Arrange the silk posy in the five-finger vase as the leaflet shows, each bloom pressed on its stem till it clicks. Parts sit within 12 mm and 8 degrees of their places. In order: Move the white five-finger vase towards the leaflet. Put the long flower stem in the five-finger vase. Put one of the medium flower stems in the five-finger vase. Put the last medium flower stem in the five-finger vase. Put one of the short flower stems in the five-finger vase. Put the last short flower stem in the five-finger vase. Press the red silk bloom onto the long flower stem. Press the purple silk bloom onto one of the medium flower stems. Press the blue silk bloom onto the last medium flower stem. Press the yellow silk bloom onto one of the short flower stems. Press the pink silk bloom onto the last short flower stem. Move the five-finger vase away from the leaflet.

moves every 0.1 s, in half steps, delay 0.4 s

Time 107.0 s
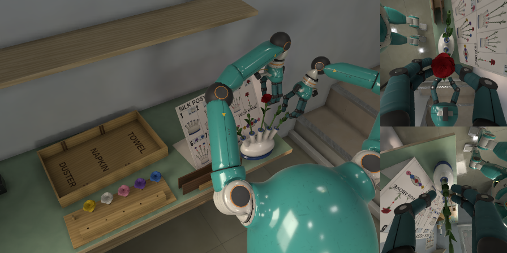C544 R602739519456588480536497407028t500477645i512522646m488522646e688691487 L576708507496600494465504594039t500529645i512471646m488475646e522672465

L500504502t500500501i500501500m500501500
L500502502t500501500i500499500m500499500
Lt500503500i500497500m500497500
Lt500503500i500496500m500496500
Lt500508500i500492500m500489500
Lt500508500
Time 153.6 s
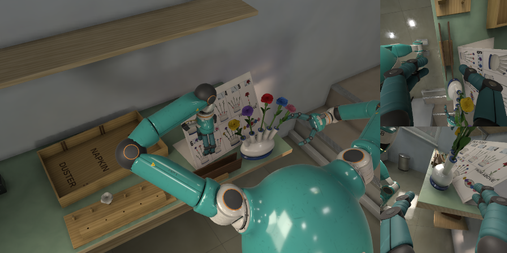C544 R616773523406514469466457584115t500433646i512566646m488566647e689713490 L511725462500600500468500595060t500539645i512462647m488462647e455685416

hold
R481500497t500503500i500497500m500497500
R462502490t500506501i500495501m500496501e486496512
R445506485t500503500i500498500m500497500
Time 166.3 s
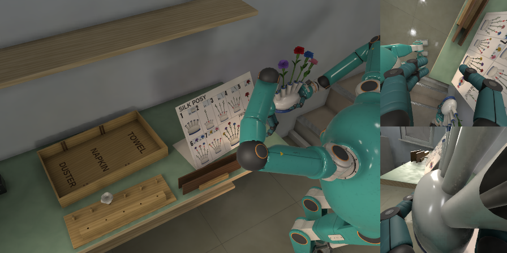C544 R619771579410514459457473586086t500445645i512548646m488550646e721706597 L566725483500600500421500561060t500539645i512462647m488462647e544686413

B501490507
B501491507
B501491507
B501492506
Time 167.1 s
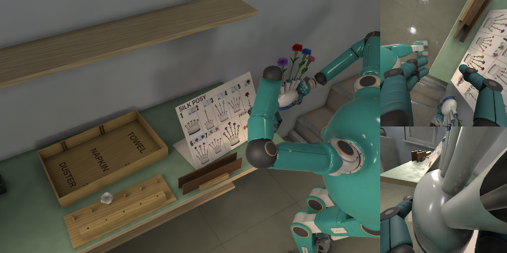C544 R619771584412514455453473584086t500445645i512548646m488550646e719706607 L569725486500600500418500557060t500539645i512462647m488462647e551686415

B501496503
B500497502
B500498502
hold
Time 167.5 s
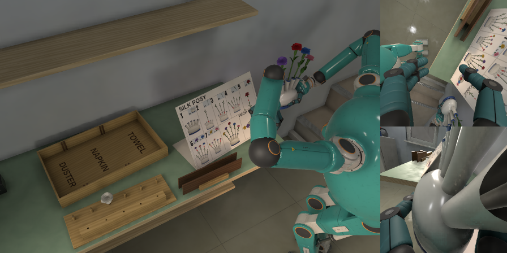C544 R618771586412514454452473583086t500445645i512548646m488550646e719706611 L571725487500600500417500556060t500539645i512462647m488462647e553686416

hold
hold
B500499500
hold
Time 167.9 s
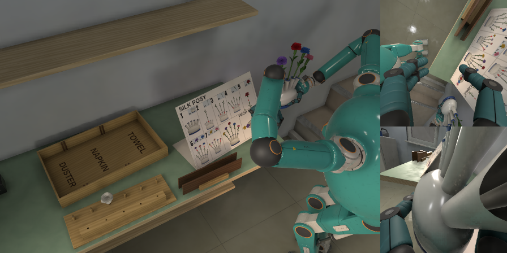C544 R618771586413514453451473583086t500445645i512548646m488550646e718706612 L571725487500600500417500556060t500539645i512462647m488462647e554686416

B500498501
B500498502
B501498502
B501498502
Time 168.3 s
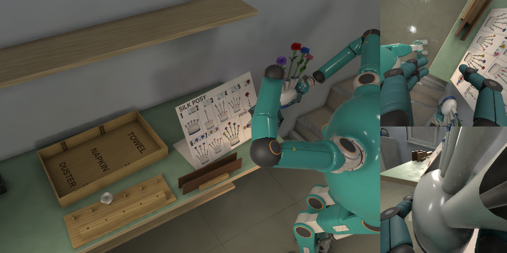C544 R618771586413514453451473583086t500445645i512548646m488550646e718706612 L571725487500600500417500556060t500539645i512462647m488462647e555686416

B500497502
B500496502
B500496503
B501496503
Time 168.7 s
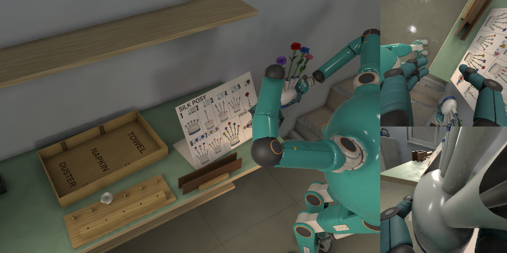C544 R618771587413514453451473583086t500445645i512548646m488550646e718706613 L571725488500600500417500555060t500539645i512462647m488462647e555686416

B501496503
B501496503
B500496503
B500496504
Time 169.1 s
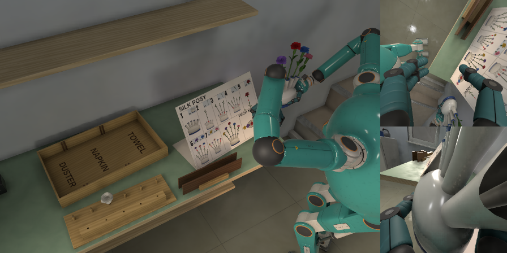C544 R618771588413514452450473582086t500445645i512548646m488550646e718706615 L572725488500600500416500555060t500539645i512462647m488462647e556686417

B501495504
B501495504
R500494500 B501495504
B501495504
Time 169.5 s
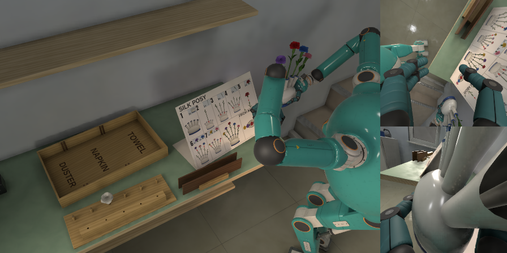C544 R617771589414514451449473582086t500445645i512548646m488550646e717706617 L573725489500600500416500554060t500539645i512462647m488462647e558686417

B501495504
B500494504
B500494504
B501495504
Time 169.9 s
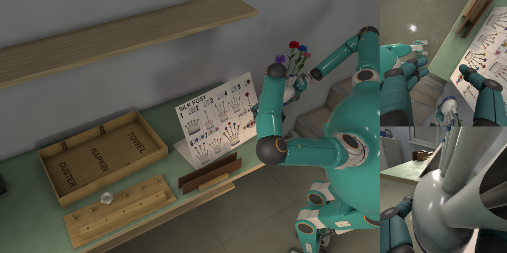C544 R617771590414514450448473581086t500445645i512548646m488550646e716706619 L573725490500600500415500553060t500539645i512462647m488462647e559686418

B501495504
B501495504
B501495504
B501494504
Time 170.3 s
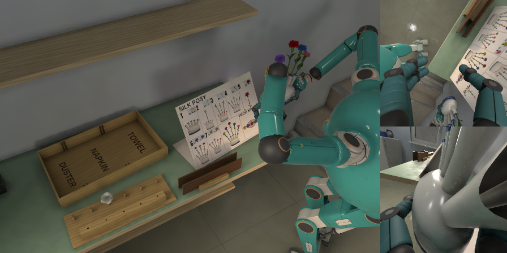C544 R617771592415514449447473581086t500445645i512548646m488550646e716706622 L575725491500600500414500552060t500539645i512462647m488462647e561686419

Rt500535496i500475497m500474497 B500494504
B500495504
B501496503
B501496503
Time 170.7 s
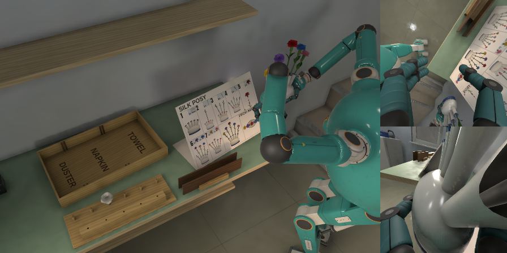C544 R616771593416514448446473580086t500445645i512548646m488550646e715706624 L575725491500600500414500551060t500539645i512462647m488462647e563686419

B501495503
B500495504
B500496503
B500497503
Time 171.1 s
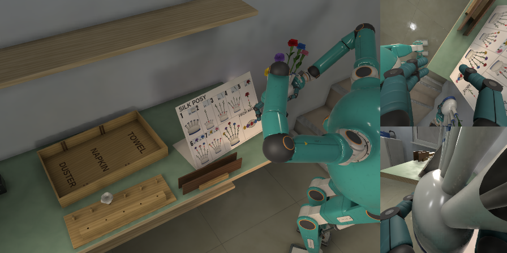C544 R616770594416514447445473579086t500445645i512548646m488550646e714706627 L576725492500600500413500550060t500539645i512462647m488462647e564686420

B501497502
B501497502
B500497502
B500497502
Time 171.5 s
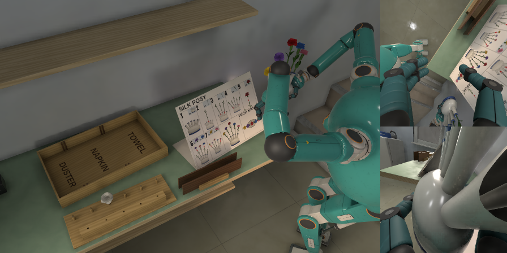C544 R616771595417514446445473579086t500445645i512548646m488550646e714706629 L577725493500600500413500549060t500539645i512462647m488462647e566686421

B500498502
B500498502
hold
B501499501
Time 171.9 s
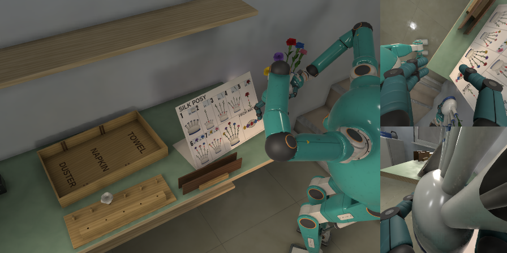C544 R615771596417514446444473578086t500445645i512548646m488550646e713706630 L577725494500600500412500548060t500539645i512462647m488462647e567686421

hold
hold
B500498501
B500493505
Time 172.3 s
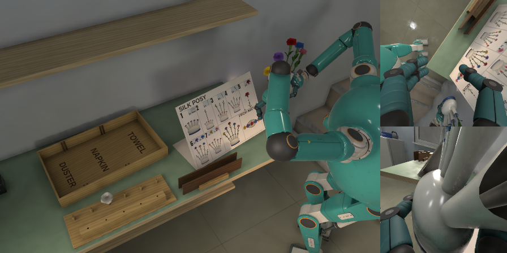C544 R615771597417514445444473578086t500445645i512548646m488550646e713706631 L577725494500600500412500548060t500539645i512462647m488462647e568686421

B502486511
B503479516
B504473520
B505469523
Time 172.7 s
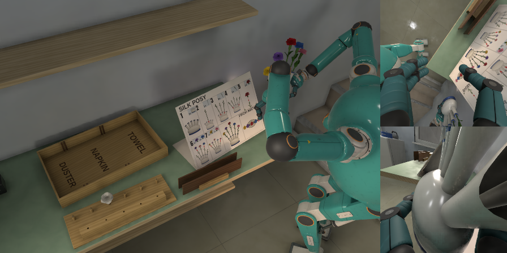C544 R615770597418514445443473578086t500445645i512548646m488550646e712706632 L577725494500600500412500547060t500539645i512462647m488462647e568686422

B505467524
B505467525
B505467525
B505469524
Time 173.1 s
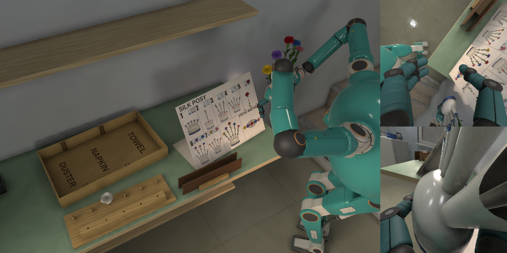C544 R613771602421514441440473575086t500445645i512548646m488550646e709706641 L581725498500600500410500543060t500539645i512462647m488462647e574686424

B504473520
B503479516
B502485512
B501492507
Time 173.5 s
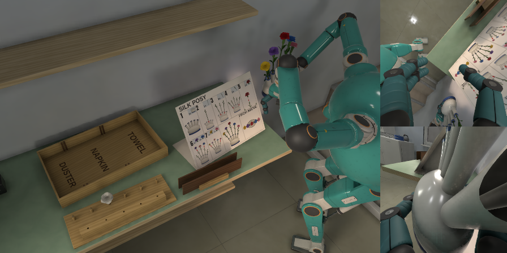C544 R610771610425514436435473571086t500445645i512548646m488550646e703706656 L585725503500600500407500537060t500539645i512462647m488462647e584686430

hold
hold
hold
hold
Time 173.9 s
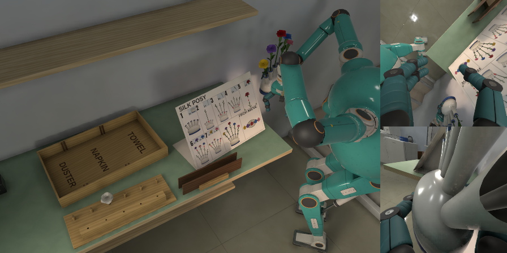C544 R607771616428514432431473567086t500445645i512548646m488550646e698706666 L588725508500600500405500532060t500539645i512462647m488462647e591686435

hold
hold
hold
hold
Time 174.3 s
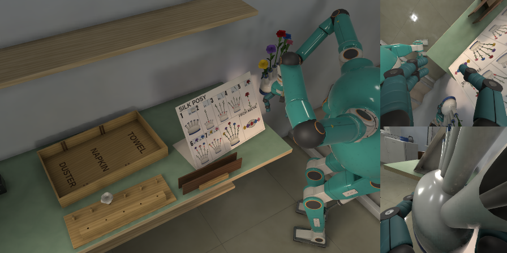C544 R607770615428514432431473567086t500445645i512548646m488550646e697706667 L588725507500600500405500532060t500539645i512462647m488462647e591686435

hold
R489494500500504500500
R473494499500508500500
R453496499500512500500
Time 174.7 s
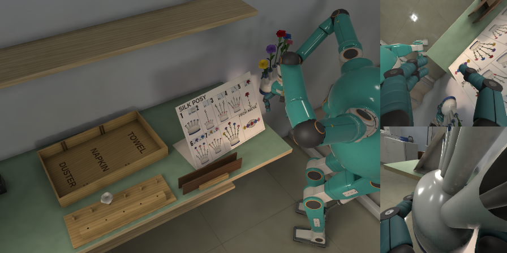C544 R607771616428514432431473567086t500445645i512548646m488550646e697706667 L588725508500600500405500532060t500539645i512462647m488462647e591686435

R439496500503514500500
R426494501503518500500
R418492499501522501500
R414494494501522501500
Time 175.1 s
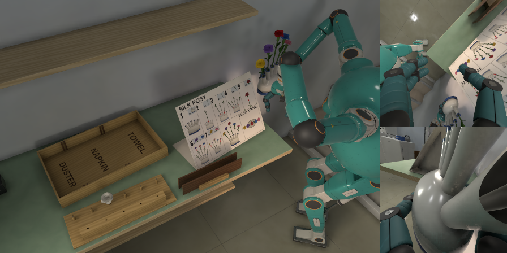C544 R603771616426514435434473570086t500445645i512548646m488549646e696706667 L588725508500600500405500532060t500539645i512462647m488462647e591686435

R414496489501520501500
R413494480500516500500e432522493
R415492473501514499500t500534496i500474497m500473497e430516488
R416490466503510500500e429516484
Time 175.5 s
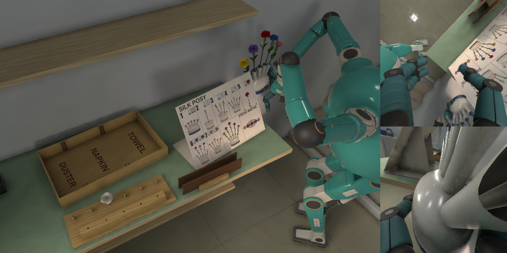C544 R589771616418515444443472577086t500445645i512548646m488549646e687710668 L588725508500600500405500532060t500539645i512462647m488462647e591686435

R419492463501508501500e422520477
R420494459501506501500e420516473
R421492455
R423490453501504501500
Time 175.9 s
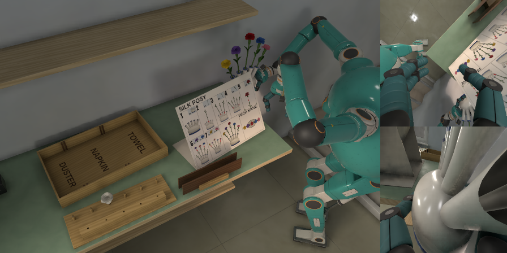C544 R567772612412516456453473584086t500445645i512548646m488549646e672715667 L588725508500600500405500532060t500539645i512462647m488462647e591685435

R423490453501504501500
R423490453501504501500
R423492453
R424492455503502500500e434504447
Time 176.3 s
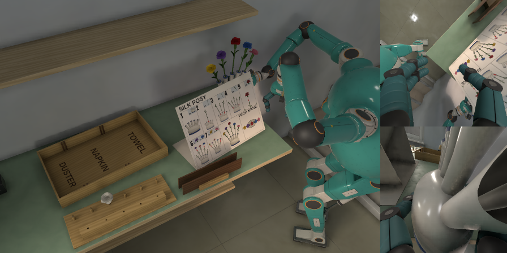C544 R550773603410516459456472585086t500445645i512548646m488549646e656719661 L588725508500600500405500532060t500539645i512462647m488462647e591686435

R429490456501504501500e437502445
R436490460e445506447
R443496464501502501500e452512451
R450494471e460512455
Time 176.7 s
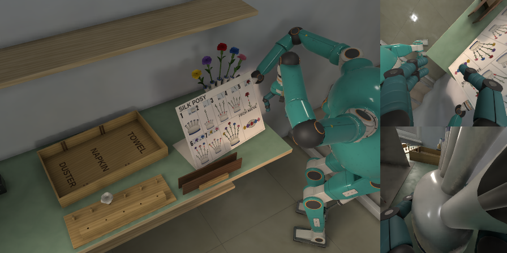C544 R535773594409516461458472586086t500445645i512547646m488549646e640723652 L588725508500600500405500532060t500539645i512462647m488462647e591686435

R457498472
R461496474
R464498474
R466500475
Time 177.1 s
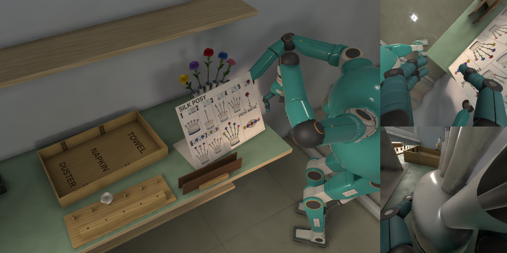C544 R519774584409517463459471587086t500445645i512547646m488549646e629725641 L588725508500600500405500532060t500539645i512462647m488462647e591686435

R467500479
R473496482
R480494486
R491494492
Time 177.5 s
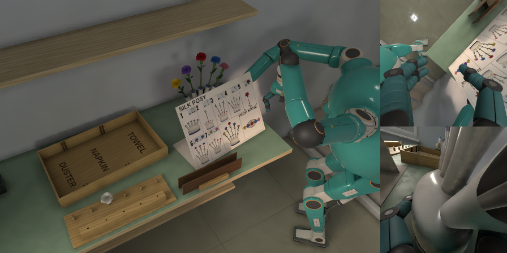C544 R510776578409517463459471587086t500445645i512547646m488549646e622729633 L588725508500600500405500532060t500539645i512462647m488462647e591686435

hold
R501492501
hold
hold
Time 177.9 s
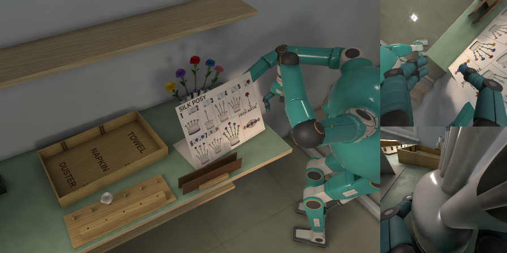C544 R505777575409517463459471587086t500445645i512547646m488549646e619734626 L588725508500600500405500532060t500539645i512462647m488462647e591686435

hold
hold
R501494501
R501498501
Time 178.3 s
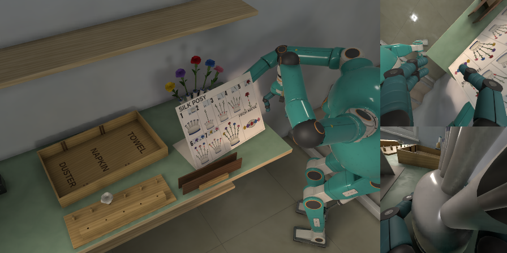C544 R505777575409517463460471587086t500445645i512547646m488549646e619734625 L588725508500600500405500532060t500539645i512462647m488462647e591686435

R501500501
R501498499
R501496499
R501498499
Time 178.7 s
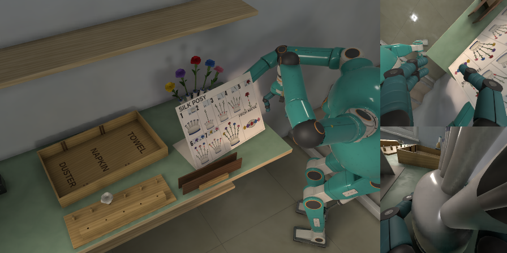C544 R505777575409516463460471587086t500445645i512547646m488549646e619734625 L588725508500600500405500532060t500539645i512462647m488462647e591686435

R501498501
R501498501
hold
R503500500
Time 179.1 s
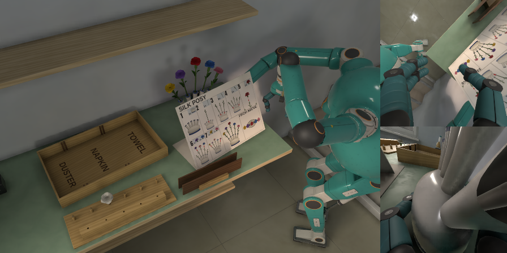C544 R504779575409517463460471587086t500445645i512547646m488549646e619735625 L588725508500600500405500532060t500539645i512462647m488462647e591686435

R503502500
R503504500
hold
R503494500500500500500
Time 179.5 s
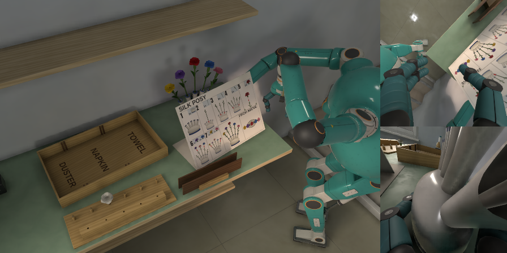C544 R504779575409516463460471587086t500445645i512547646m488549646e619736625 L588725508500600500405500532060t500539645i512462647m488462647e591686435

hold
hold
hold
hold
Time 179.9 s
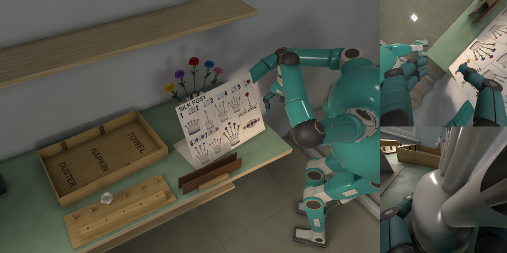C544 R504779575409516463460472587086t500445645i512548646m488549646e619737625 L588725508500600500405500532060t500539645i512462647m488462647e591686435

hold
R503494500500500500500
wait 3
R501498499t500527499i500479499m500479499
R501500499501500501500t500511501i500492500m500492500
Rt500499500i500501500m500501500
R501500501503498500500t500498500i500502500m500502500
Rt500497500i500503500m500503500
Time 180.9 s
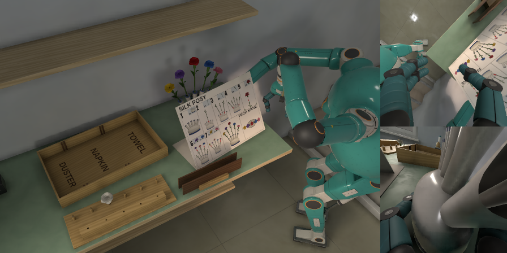C544 R504779575409516463460472587086t500445645i512548646m488549646e619736625 L588725508500600500405500532060t500539645i512462647m488462647e591686435

Rt500497500i500504500m500504500
Rt500492500i500511500m500510500
Rt500492500i500513500m500512500
Rt500495500m500509500
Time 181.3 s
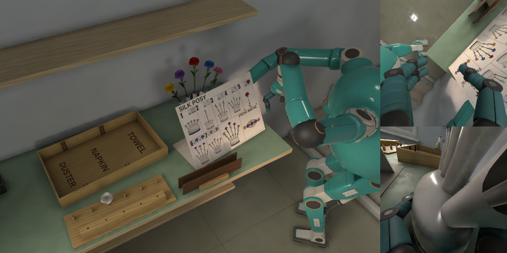C544 R505779575409516463460472587089t500443645i512549646m488551646e619737625 L588725508500600500405500532060t500539645i512462647m488462647e591686435

hold
hold
hold
Rt500501501
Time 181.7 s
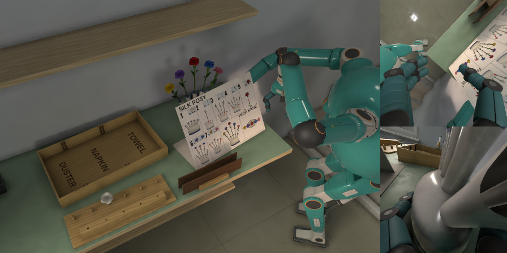C544 R505779575409516462459471587106t500435645i512559647m488560647e619737625 L588725508500600500405500532060t500539645i512462647m488462647e591686435

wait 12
R513500507
R529498516
R544496526
R554494530
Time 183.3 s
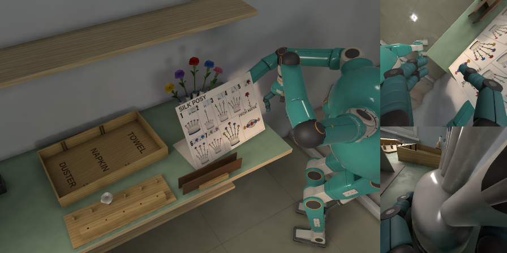C544 R505779575409517462459471587111t500435646i512564646m488564647e619737625 L588725508500600500405500532060t500539645i512462647m488462647e591686435

R567492537
R576490543
R581488548e553468566
R584486548499500501500e559470563
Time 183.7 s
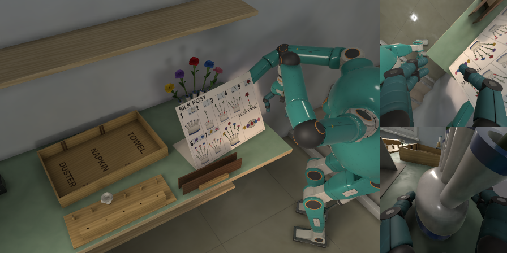C544 R510779578409517463459471587111t500435646i512564646m488564647e622734631 L588725508500600500405500532060t500539645i512462647m488462647e591686435

R586478547496500504500e566476561
R587472548493500507500e576482559
R586464549490498510500
R586458549489498512500
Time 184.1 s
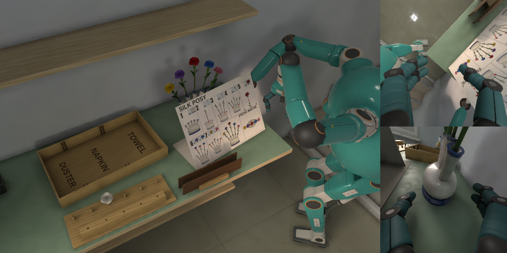C544 R526777587409517463459471587111t500435646i512564646m488564647e632728645 L588725508500600500405500532060t500539645i512462647m488462647e591686435

R583460547487498510500
R576462543489500509500
R559470531492500509500
R537480519494498506500
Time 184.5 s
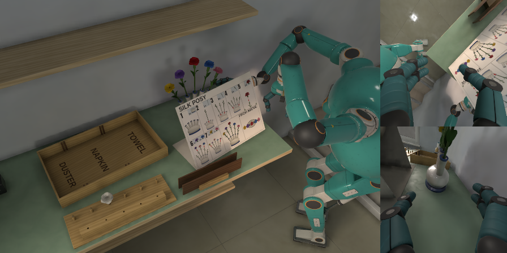C544 R545771598408511463461473588111t500435646i512564646m488564647e648723658 L588725508500600500405500532060t500539645i512462647m488462647e591685435

R517490511497498503500
hold
R500500500
hold
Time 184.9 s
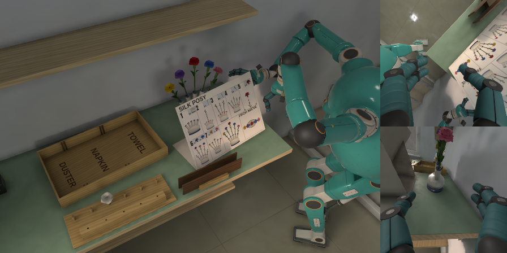C544 R561763607407502462463477590111t500435646i512564646m488564647e665720665 L588725508500600500405500532060t500539645i512462647m488462647e591686435

hold
hold
R500502500
R500502503
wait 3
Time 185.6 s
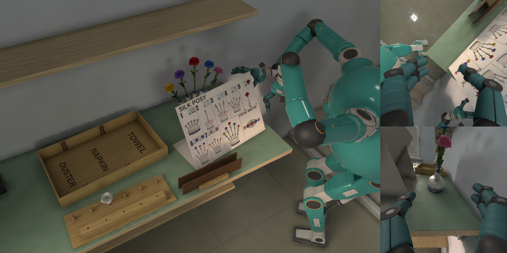C544 R563761608408500462462478590111t500435646i512564646m488564647e668719666 L588725508500600500405500532060t500539645i512462647m488462647e591686435

hold
hold
hold
hold
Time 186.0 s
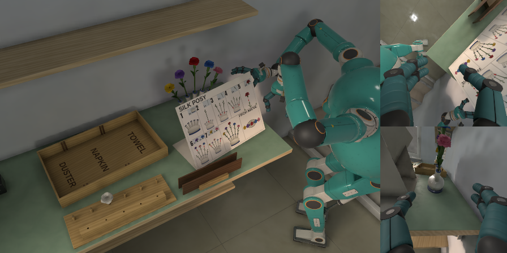C544 R563762608408500461462478590111t500435646i512564646m488564647e668719666 L588725508500600500405500532060t500539645i512462647m488462647e591686435

hold
hold
hold
hold
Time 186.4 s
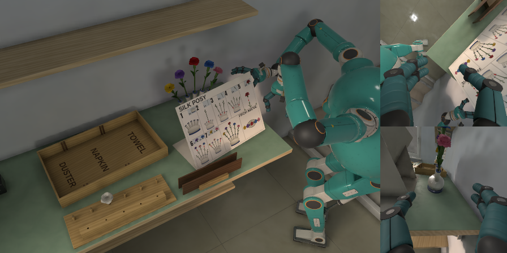C544 R563762608408500462462478590111t500435646i512564646m488564647e668719666 L588725508500600500405500532060t500539645i512462647m488462647e591686435

hold
hold
hold
hold
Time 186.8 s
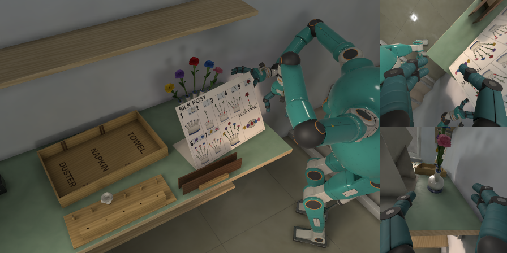C544 R563762608408500462462478590111t500435646i512564646m488564647e668719666 L588725508500600500405500532060t500539645i512462647m488462647e591686435

done
